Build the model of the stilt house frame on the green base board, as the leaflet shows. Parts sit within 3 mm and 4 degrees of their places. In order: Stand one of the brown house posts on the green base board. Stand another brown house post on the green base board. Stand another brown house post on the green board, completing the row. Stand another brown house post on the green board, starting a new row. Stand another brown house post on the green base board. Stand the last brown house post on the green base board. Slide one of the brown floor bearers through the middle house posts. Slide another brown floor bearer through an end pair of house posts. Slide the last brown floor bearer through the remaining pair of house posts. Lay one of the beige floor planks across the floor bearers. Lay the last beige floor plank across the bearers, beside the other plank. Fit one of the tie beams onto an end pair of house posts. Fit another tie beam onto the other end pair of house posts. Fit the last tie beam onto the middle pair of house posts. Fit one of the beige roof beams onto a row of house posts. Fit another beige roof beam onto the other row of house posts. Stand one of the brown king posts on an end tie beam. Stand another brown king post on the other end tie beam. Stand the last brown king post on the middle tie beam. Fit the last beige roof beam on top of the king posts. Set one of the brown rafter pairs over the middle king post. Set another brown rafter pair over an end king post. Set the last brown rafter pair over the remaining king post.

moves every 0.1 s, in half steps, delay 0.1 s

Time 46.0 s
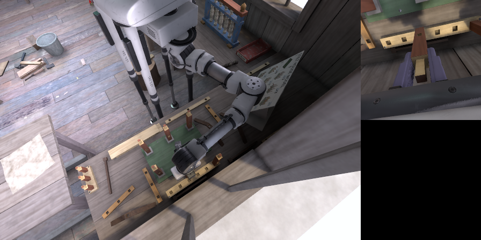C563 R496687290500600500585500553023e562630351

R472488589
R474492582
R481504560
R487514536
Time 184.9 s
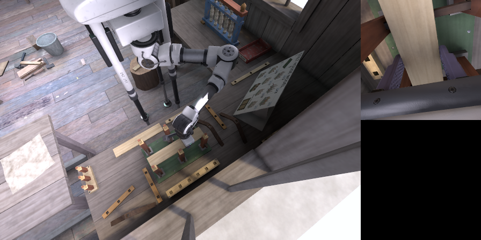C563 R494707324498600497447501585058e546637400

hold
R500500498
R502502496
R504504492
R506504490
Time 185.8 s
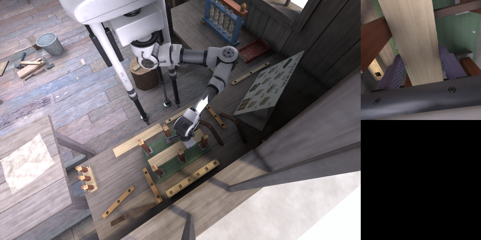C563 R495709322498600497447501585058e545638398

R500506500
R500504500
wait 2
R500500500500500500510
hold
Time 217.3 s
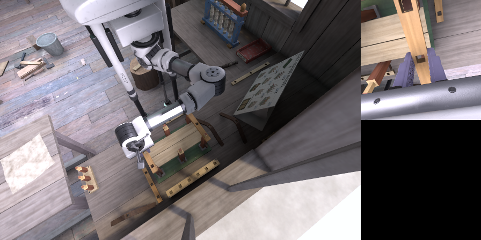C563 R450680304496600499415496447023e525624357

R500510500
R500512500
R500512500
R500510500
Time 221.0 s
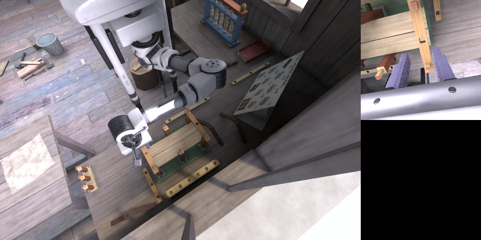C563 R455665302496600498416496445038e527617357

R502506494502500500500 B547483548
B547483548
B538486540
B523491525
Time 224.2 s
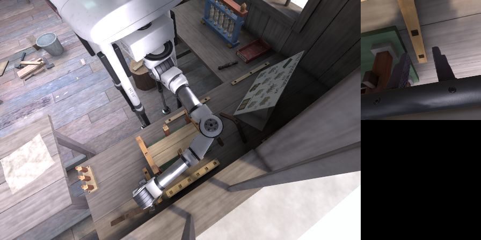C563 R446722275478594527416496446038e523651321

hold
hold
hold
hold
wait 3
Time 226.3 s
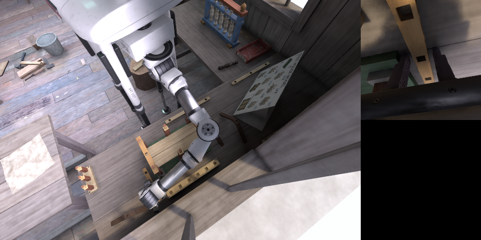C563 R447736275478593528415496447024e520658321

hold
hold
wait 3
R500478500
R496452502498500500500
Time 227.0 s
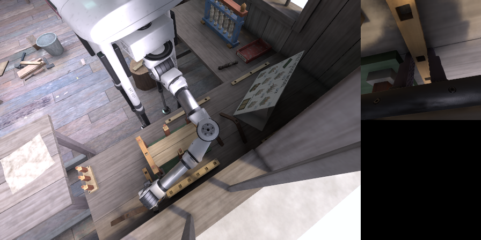C563 R447735275478593528415496447023e521657321

R482428504498502498500
R464416507498504496500e486460484
R450408507498508496500
R446408509496508494500
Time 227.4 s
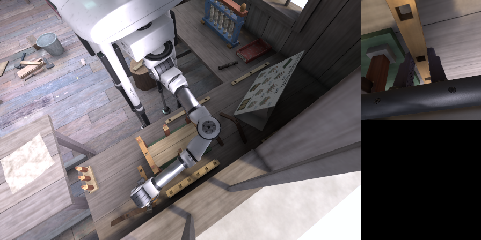C563 R441718276481594527414497449023e519649319

R448406513496508494500
R456404517496506496500
R474402526500504498500
R495404532
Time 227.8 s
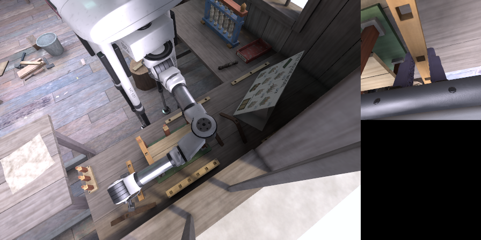C563 R432698280485596525412499453023e515637316

R525412540504498502500
R551424547506496504500
R569436549506494506500e575484555
R577444551506494506500e575490561
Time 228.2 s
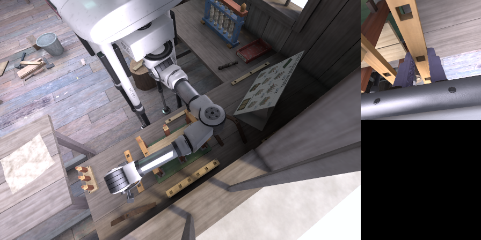C563 R441681289482595527413497451023e525630323

R581448552506496504500e575492567
R581452554504498504500
R583460558
R585470564
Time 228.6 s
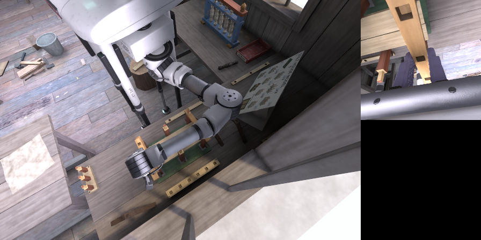C563 R458671300479594528414496449023e540628338

R581484568
R577500573
R569516575500498500500e552526593
R559526573500496500500
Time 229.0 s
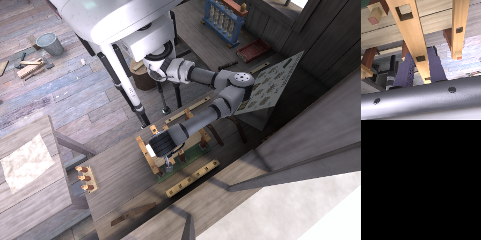C563 R473671315479594527414495449023e552629357

R541534553500496500500
R525534532
R510522514
hold
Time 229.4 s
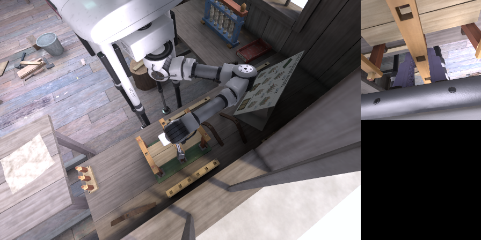C563 R480677323478594526415495447023e557634368

hold
R500500498500498500500
hold
hold
R500502500502502498500
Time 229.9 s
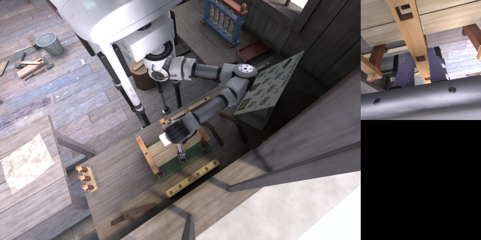C563 R480677323478594526416495446023e557634368

R500506498
R500510498
R500512498
R500512500
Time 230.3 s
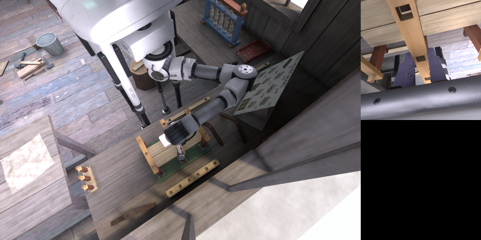C563 R480679322479594527415497447023e557634367

R500510500
R500510500
R500510500
R500510500
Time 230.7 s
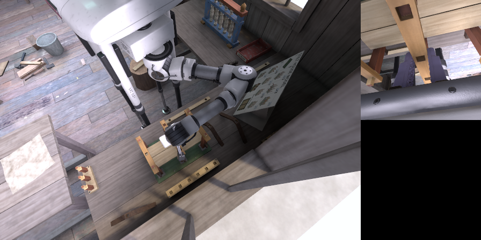C563 R480681322479594527415497447023e557635367

R500510500
R500512500
R500512500
R500510500
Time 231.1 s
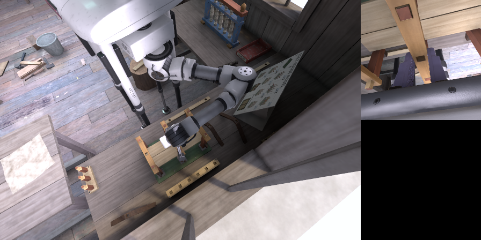C563 R479683322479594527415497447023e557637367

R500510500
R500510500
R500510500
R500510500
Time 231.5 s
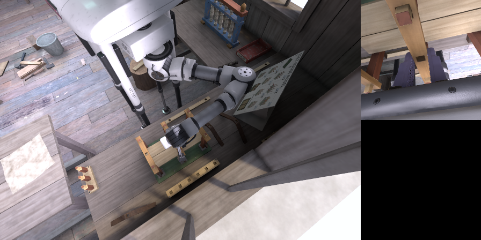C563 R479685322479594527415497447023e557638367

R500510500
hold
R500502500
hold
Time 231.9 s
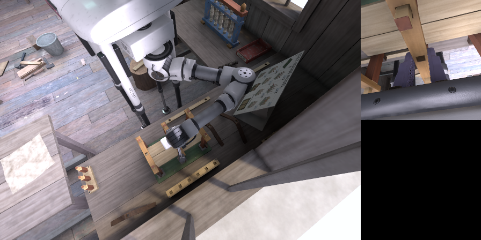C563 R479687322479594527415497447023e557638367

hold
R500500500500500498515
hold
hold
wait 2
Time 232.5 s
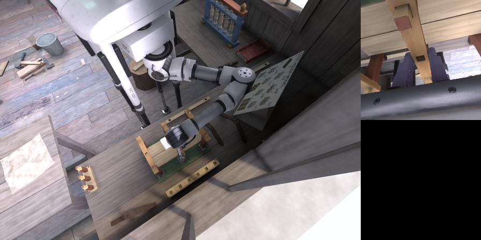C563 R479687322480594527415497447038e557638367

hold
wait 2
R500476500
R500448500
R502416500e498464500
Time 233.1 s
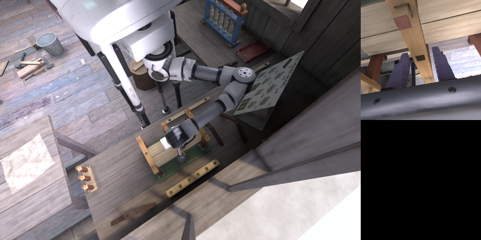C563 R480684322480594527415497447038e557635367

R508400502500502500462e494434508
R530400507502510496500e491398528
R558416511502520492500e491404540
R586458516502530488500e495430552
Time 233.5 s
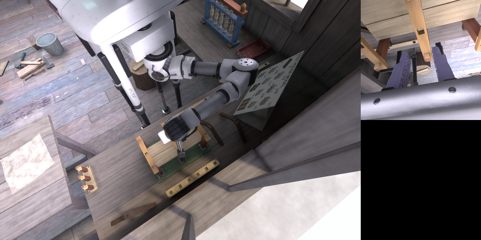C563 R486662324485595528412500453017e555618372

R606504518502536486500e499452560
R616532520502540484500e501468562
R616542520502542484500e503488554
R614546518502540484500e501482556
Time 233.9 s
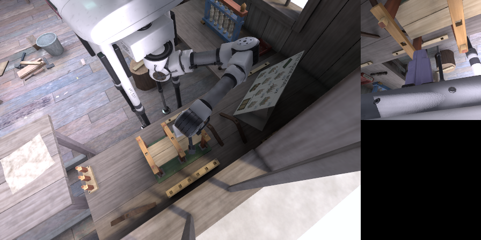C563 R506665327502595530404510475000e556612384

R614546516502540484500e501488554
R614546516502540482500
R612546516500542482500
R612548516500542484500
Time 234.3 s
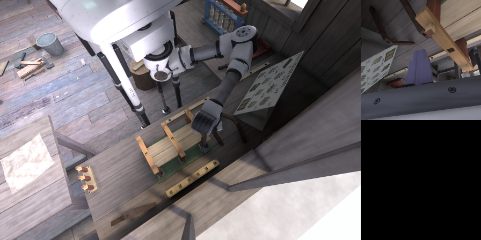C563 R529675330522593528403522504000e556612395

R612548514500542484500
R612548514500540484500
R610546512500540482500
R610546512500542482500
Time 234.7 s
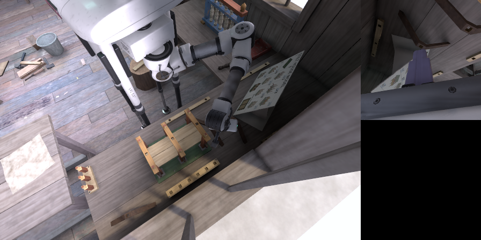C563 R555686333543589518413535534000e557615407

R610546512500542484500
R610548512498542484500
R610548510498540484500
R608550508498540484500
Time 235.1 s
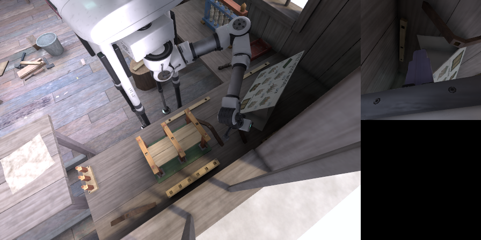C563 R575694336555583505429544555000e555618419

R606554506500538486500
R598562504500532488500
R592570500498524490500
R582578498498516494500
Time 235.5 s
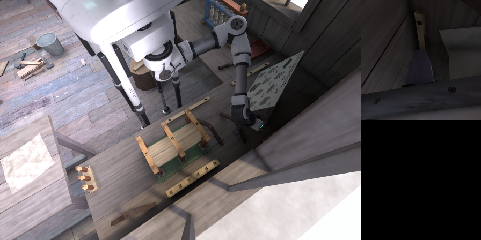C563 R597705337563577492449550570000e555625425

R572580493498510496500
R554568491498506498500
R534552491
R516528494
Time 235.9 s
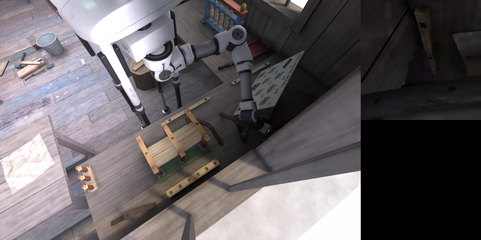C563 R610720336565575487455551573000e557635423

hold
R500502498
hold
hold
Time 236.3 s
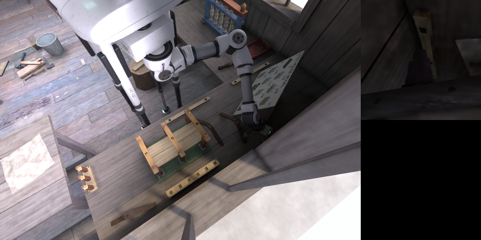C563 R612722336565575487455552573000e557636422

hold
R510512498
R522524496
R530534495
R530534497
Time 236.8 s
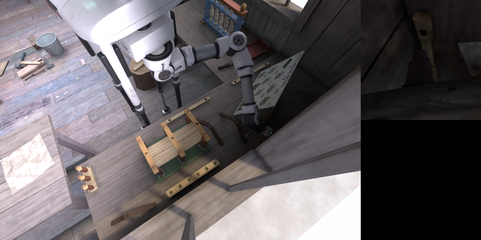C563 R615727335565575487455552573000e558639420

R522528498
R510520498
R504514498
R500510500
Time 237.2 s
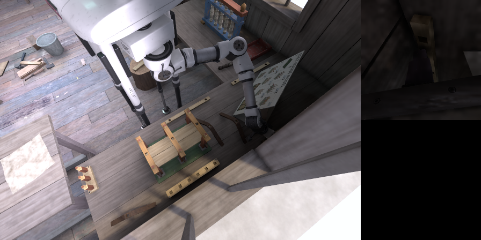C563 R618731335565575487454552572000e558643418

R500506500
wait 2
R488506496500502502500
R466506485502504508500
R444506473504504512500
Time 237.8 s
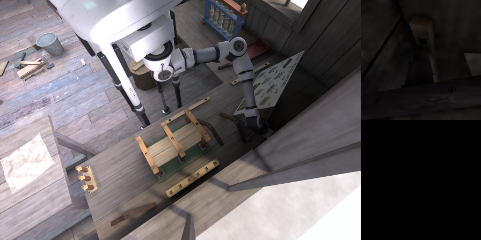C563 R616731334563576486455551573000e558642418

R433506467504504514500
R429504465504504514500
R427504465504506516500
R427502463504506516500
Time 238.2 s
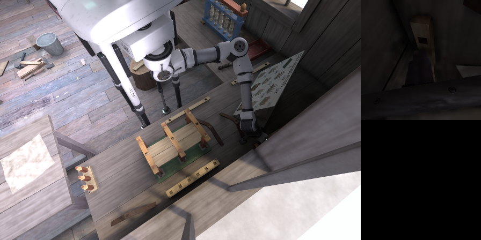C563 R604732328557581486453546575000e559641414

R427502463504504516500
R427500463504504514500
R429498465504504514500
R429496465504504516500
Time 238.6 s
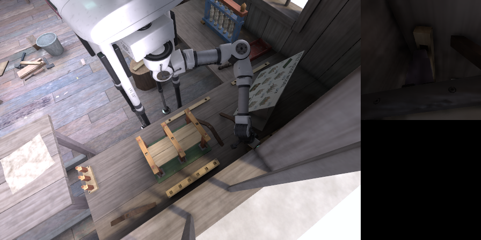C563 R587731319546588487451538579000e560640408

R429498465504504516500
R433504467504504514500
R441506471502502512500
R458506481502502508500
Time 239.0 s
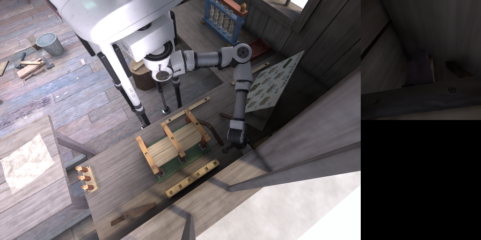C563 R574732313538592488450531581000e561641402

R480502492
hold
hold
R506480504
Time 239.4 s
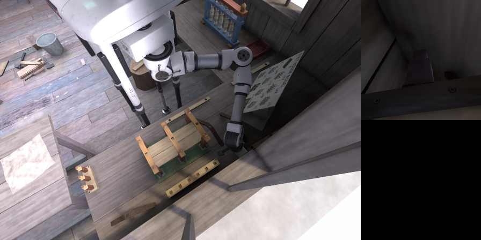C563 R570732311535593488450530581000e561641401

R516462510498500500500
R546464527496502498500
R571480545496504498500
R591490556494504498500
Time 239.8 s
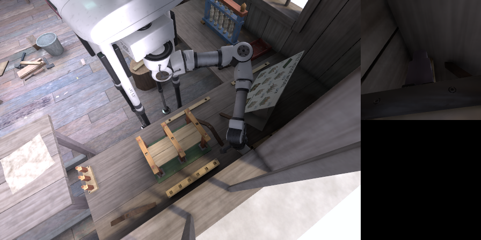C563 R576726315536592486451532581000e560636408

R593492558494504498500
R591492556494504496500
R583494550494504496500
R565506535
